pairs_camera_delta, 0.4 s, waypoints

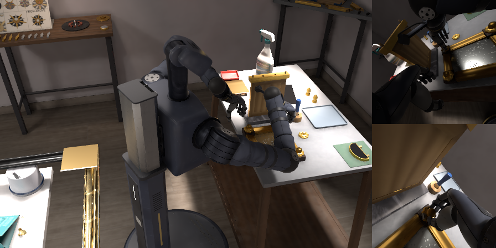R 449 -16 1798, 3 80 61, 81 -38 46, 20, tips 15 28 125, 21 64 126, 4 62 125, -12 61 122, -28 62 110. L 230 -34 1751, 2 80 60, -83 35 -43, 58, tips 15 -10 124, 21 -84 126, 4 -83 125, -12 -84 122, -28 -86 109. Base. Camera 1887, -2 -80 -60

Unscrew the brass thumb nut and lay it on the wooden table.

R: position x=+0 y=+1 z=-1 rotation rx=-1.6 ry=-33.2 rz=-24.9 grip=-18 thumb thumb_x=+1 thumb_y=+16 thumb_z=-4 index index_x=-1 index_y=-9 index_z=-2 middle middle_x=+0 middle_y=-4 middle_z=-1 ring ring_x=+0 ring_y=-2 ring_z=+0 little little_x=+1 little_y=-2 little_z=+0 | L: position x=+0 y=+0 z=+0 rotation rx=+0.3 ry=+0.1 rz=-0.2 grip=-1 thumb thumb_x=+0 thumb_y=+0 thumb_z=+0 index index_x=+0 index_y=+0 index_z=+0 ring ring_x=+0 ring_y=+0 ring_z=+0 | base forward=+0 left=+0 turn_left=+0.0
